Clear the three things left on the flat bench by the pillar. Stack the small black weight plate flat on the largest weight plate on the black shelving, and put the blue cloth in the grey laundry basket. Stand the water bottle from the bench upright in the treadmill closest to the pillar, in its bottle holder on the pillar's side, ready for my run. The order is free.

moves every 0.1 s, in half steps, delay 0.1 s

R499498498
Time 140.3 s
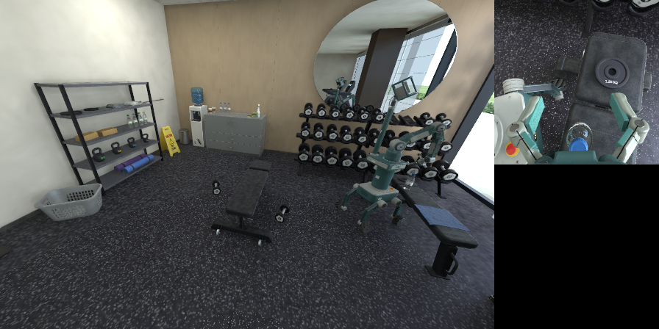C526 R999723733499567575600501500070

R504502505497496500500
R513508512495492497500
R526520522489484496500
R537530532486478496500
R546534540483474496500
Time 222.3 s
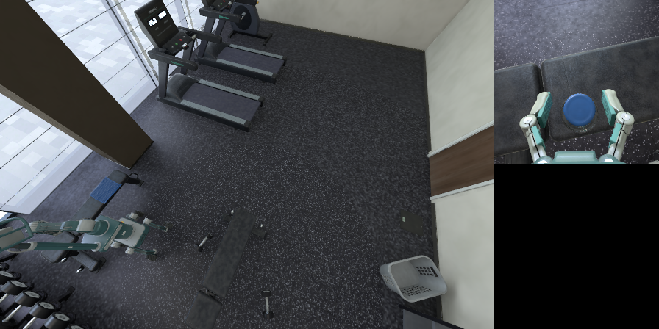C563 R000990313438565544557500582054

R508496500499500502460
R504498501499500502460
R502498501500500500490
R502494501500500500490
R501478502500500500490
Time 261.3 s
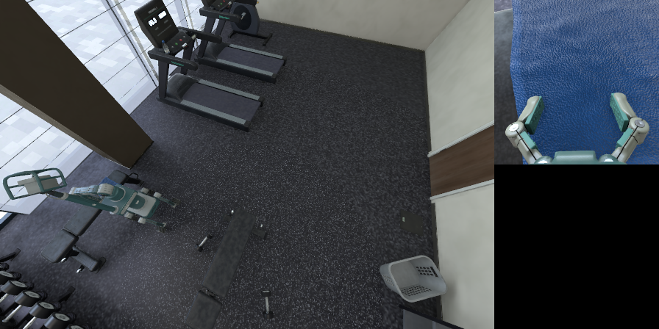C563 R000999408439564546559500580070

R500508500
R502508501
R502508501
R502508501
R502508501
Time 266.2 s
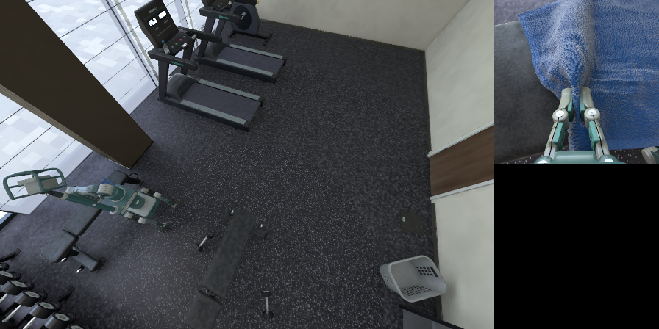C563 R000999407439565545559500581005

R520392516
R522392517499502502500
R524392517501504502500
R527392521502506501500
R529392521502510501500
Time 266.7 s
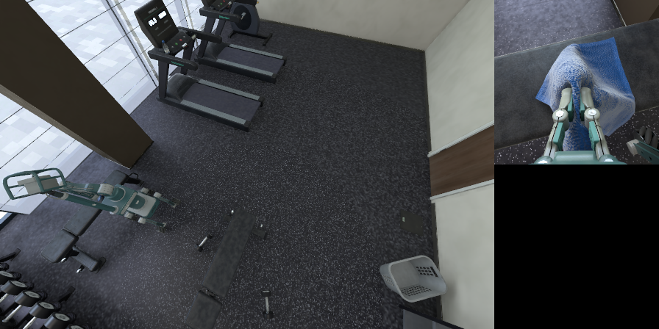C563 R006997411439564546560500580005

R533392524503514503500
R534396525503516503500
R536396527505520504500
R538398528505522506500
R538404528505524506500
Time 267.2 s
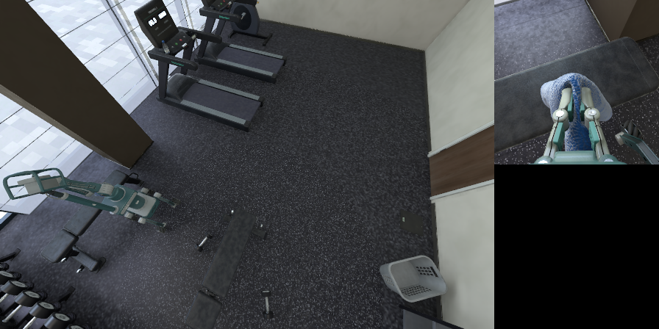C563 R014969418444562555570499572005

R538410528505524504500
R529430521505520504500
R519454514503512503500
R510476507501506502500
hold
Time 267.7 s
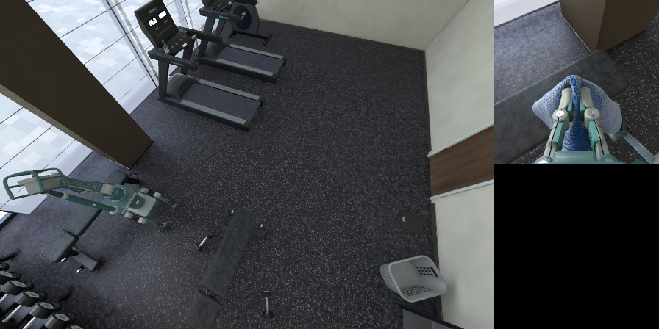C563 R023950423452558566581500559005

hold
hold
R502496501
hold
R502496501500502500500
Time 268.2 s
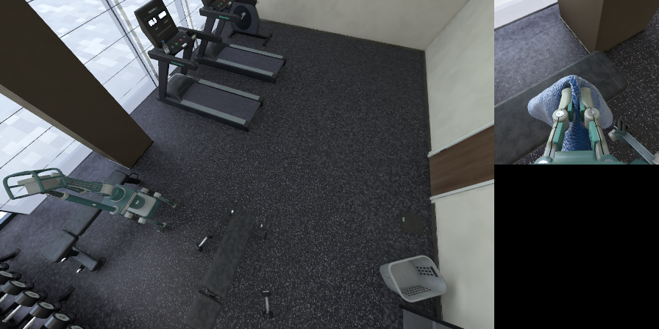C563 R023949423452558566581500558005

hold
hold
hold
hold
hold
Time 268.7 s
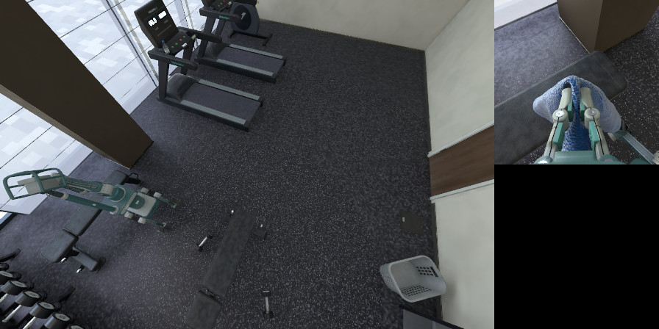C563 R023949423453558567582500558005

hold
hold
hold
hold
hold
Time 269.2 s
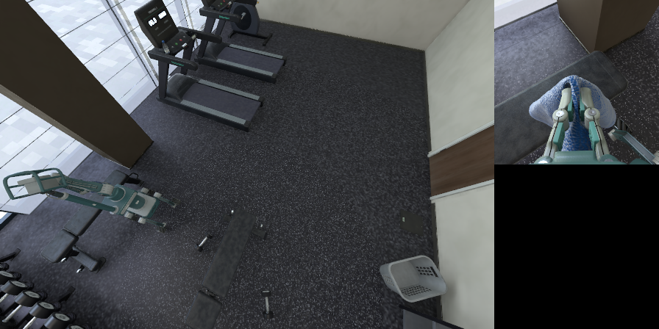C563 R023949423453558567582500558005

hold
hold
hold
hold
hold
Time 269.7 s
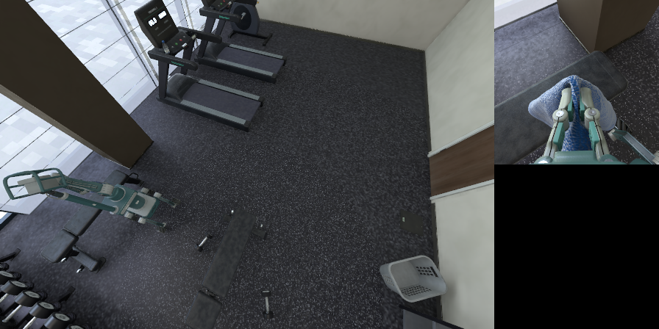C563 R023949423453558567582500558005

hold
hold
hold
hold
hold
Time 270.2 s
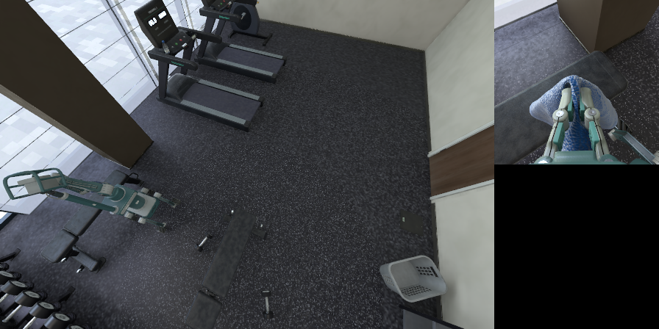C563 R023949423453558567582500558005

hold
hold
hold
hold
hold
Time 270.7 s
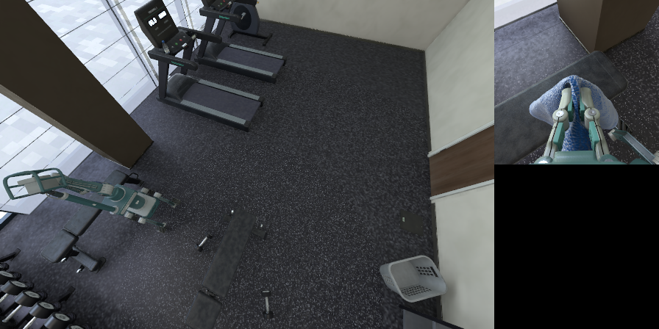C563 R023949423453558567582500558005

hold
hold
hold
hold
hold
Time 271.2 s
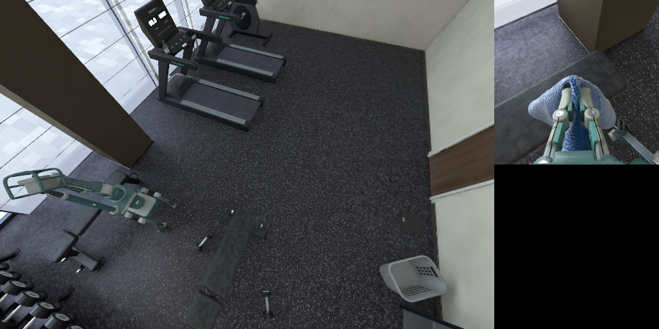C563 R023949423453558567582500558005

hold
hold
hold
hold
hold
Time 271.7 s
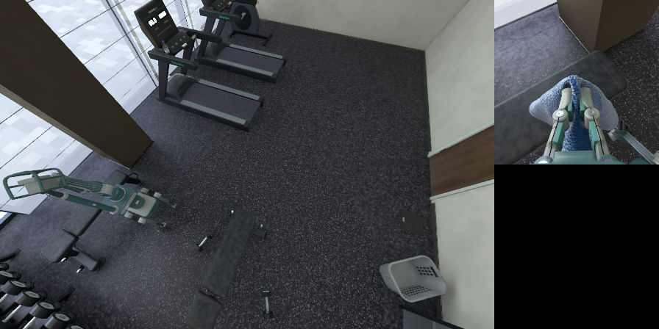C563 R023949423453558567582500558005

hold
hold
hold
hold
hold
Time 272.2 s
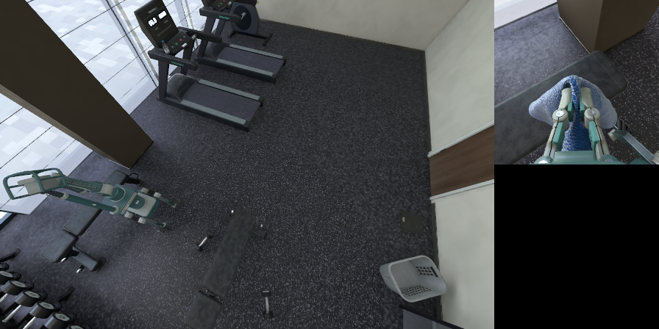C563 R023949423453558567582500558005

hold
B500497499
B499494497
B498490494
B497486492
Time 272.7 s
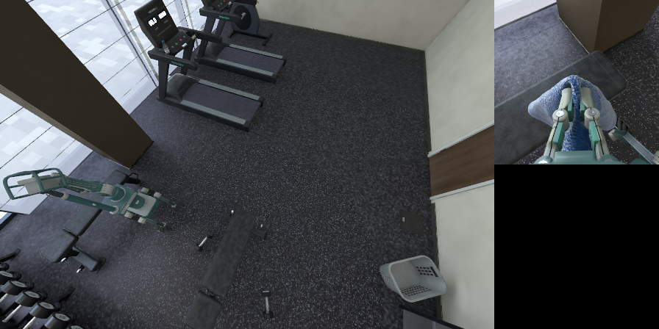C563 R024949425453558567582500557005

B496483491
B496480490
B496477488
B495473486
B494470484
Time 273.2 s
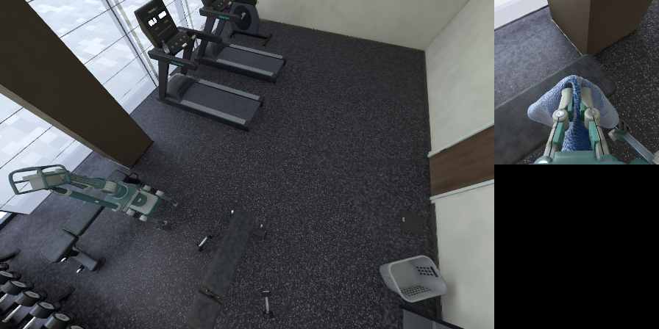C563 R030949437456558569584500554005

B493467482
B492465480
B492461479
B491458477
B491455476
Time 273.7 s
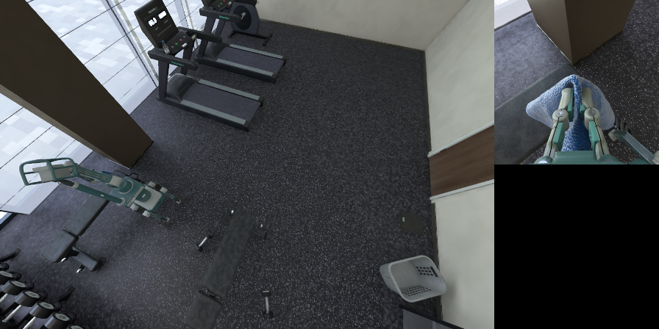C563 R044949459460558572588500548005

B490453474
B489450473
B488448472
B488445470
B488443468
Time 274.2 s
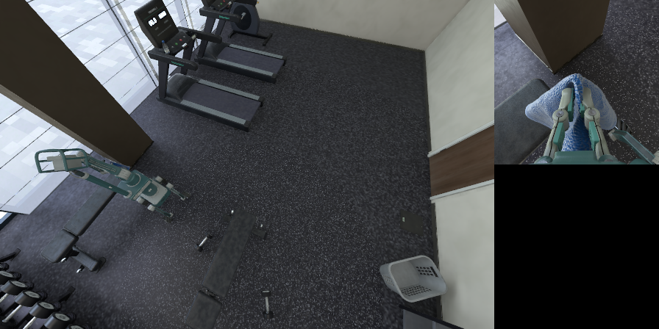C563 R069949493468558575592500538005

B487441468
B486438467
B486436465
B485435464
B485433463
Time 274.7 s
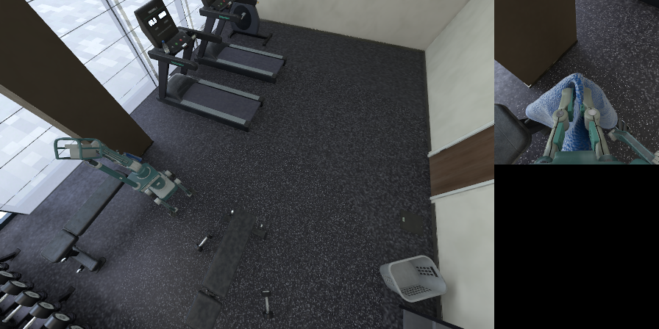C563 R098949524477558578596500528005

B485432463
B484430462
B484429462
B483428461
B483427460
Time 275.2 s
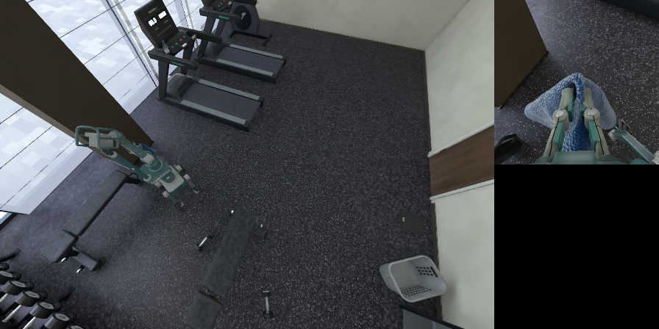C563 R140949558488558581599500514005

B483426459
B483426459
B483425459
B483424459
B483424459
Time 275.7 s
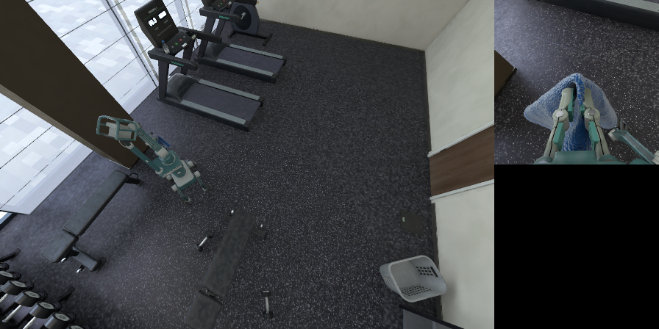C563 R189949588501558582600500499005

B483424458
B483425459
B483425459
B483426460
B483426459
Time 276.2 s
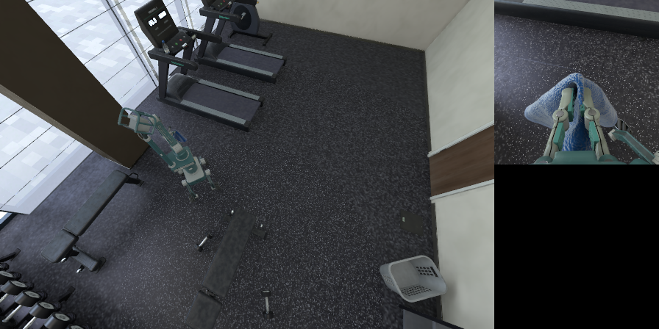C563 R244949611513558581599500484005

B483427460
B483427460
B484429461
B484430462
B484431463
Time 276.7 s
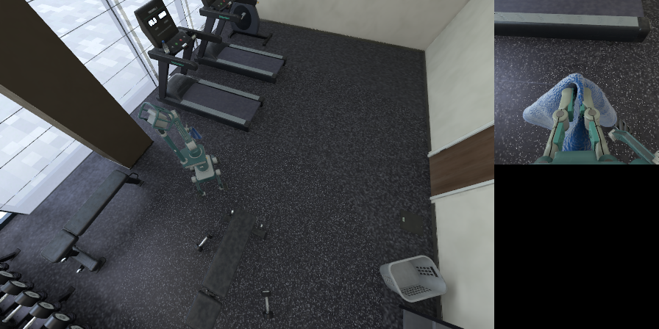C563 R300949624525558578595500469004

B484432463
B485434464
B486436465
B487438466
B487440467
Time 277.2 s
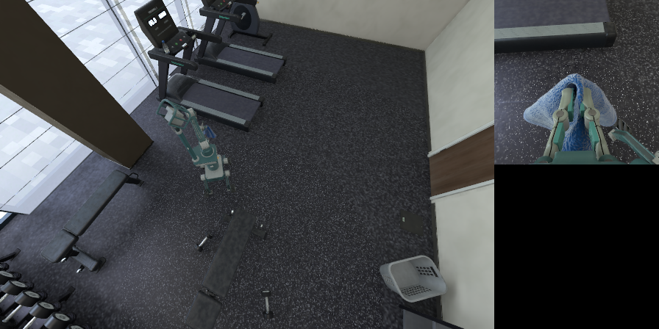C563 R357949629537558573589500455004

B487442468
B488444469
B488446471
B489449472
B489451473
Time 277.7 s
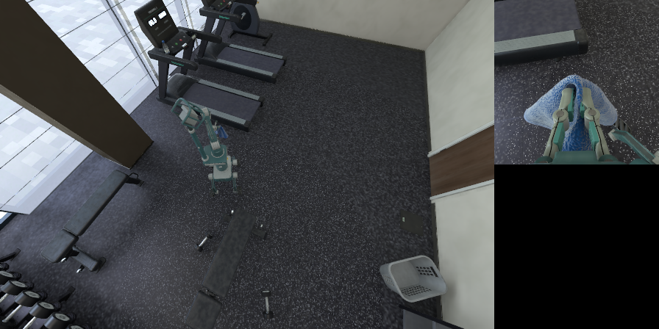C563 R401949627545558568584500445004

B490454475
B491457477
B492460478
B493463479
B493466481
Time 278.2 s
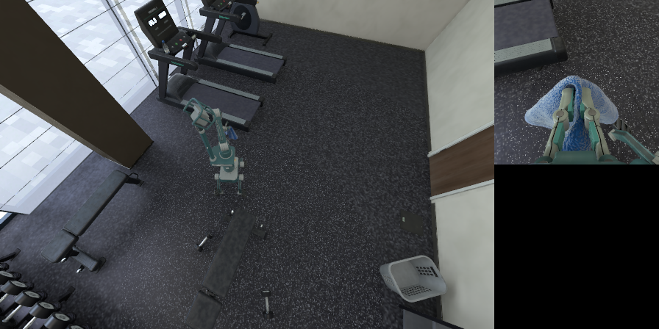C563 R432949623550558564579500438004

B493469483
B494471485
B495475487
B496478488
B496482490
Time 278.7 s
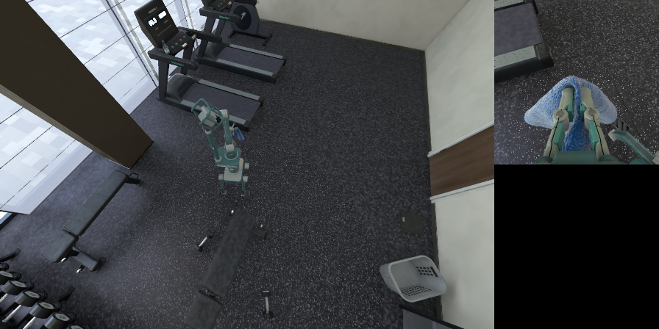C563 R455949618554558561575500434004

B497486492
B498489494
B499492496
B499495498
hold
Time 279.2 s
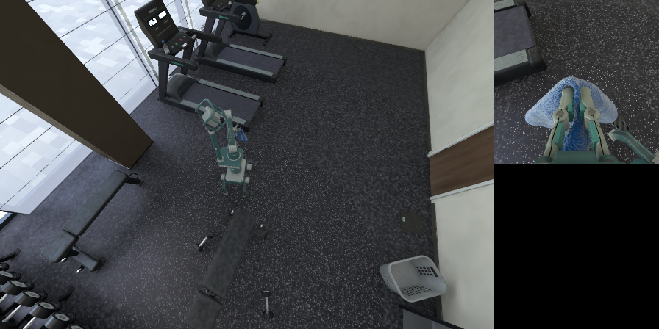C563 R466949615556558560573500432004

B500498499
B500495497
B500490495
B500486494
B501482493
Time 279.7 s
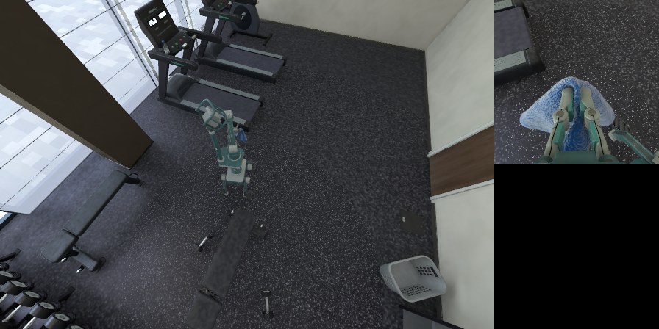C563 R468949614557557559572500431004

B501479491
B500476489
B500473487
B500470486
B500467484
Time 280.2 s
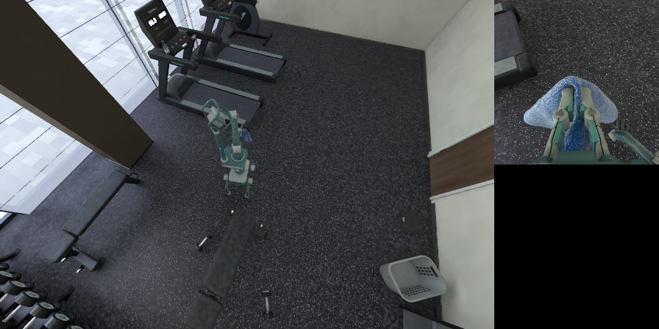C563 R485949612559558557570500428004

B500464483
B500461481
B500457480
B500454478
B500452478
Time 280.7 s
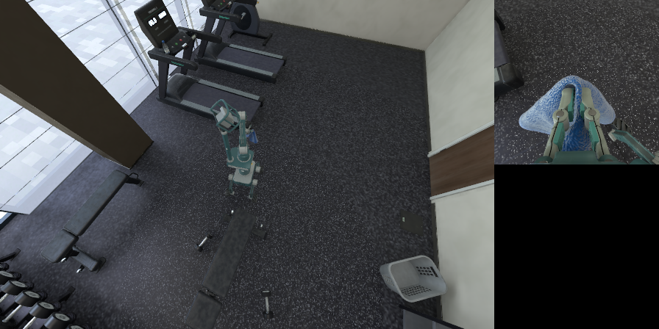C563 R511949606562558553565500424004

B499449476
B499446475
B500443474
B500442473
B499439471
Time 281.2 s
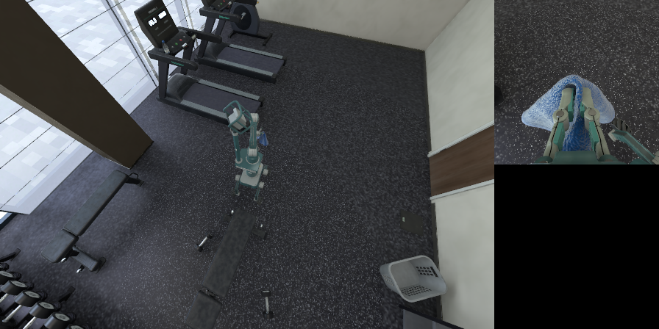C563 R552949594567558546557500418004

B499437470
B499435469
B499433469
B499431468
B499430467
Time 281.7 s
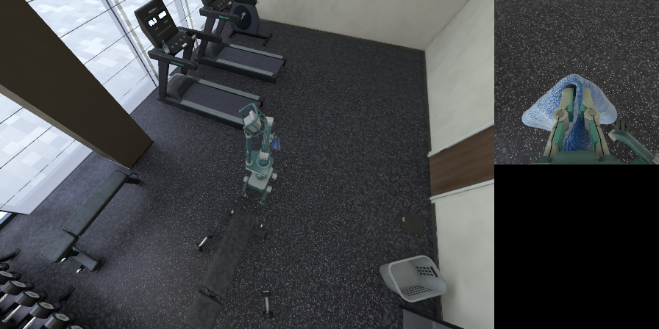C563 R592949577572558539548500412004

B499428466
B499427466
B499426465
B499425465
B499424464
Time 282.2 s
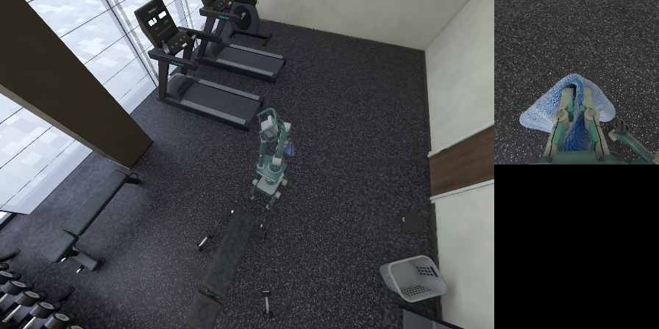C563 R643949548576558529535500406004

B499423464
B498423464
B498423464
B499422463
B499422463
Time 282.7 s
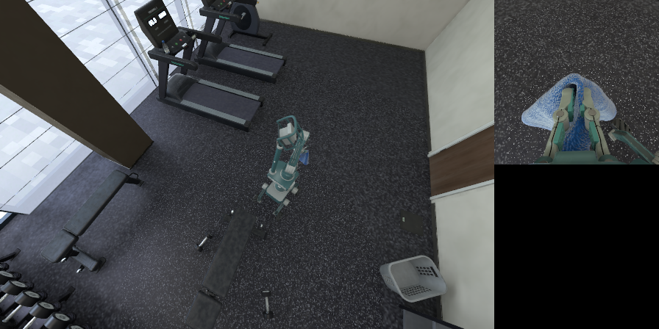C563 R683949517579558519524500403004

B499422464
B498423464
B499424464
B499425465
B499425465
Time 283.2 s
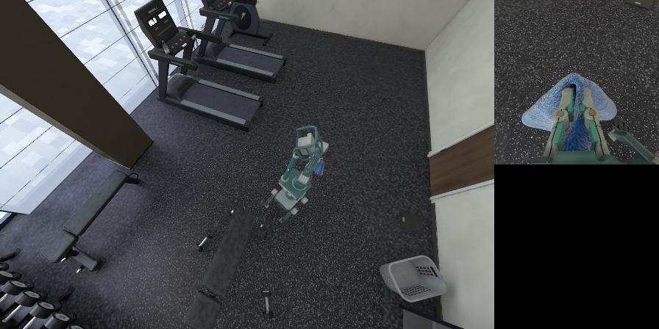C563 R724949477581558508510500401004

B499425465
B499426465
B499428466
B499430467
B499432468
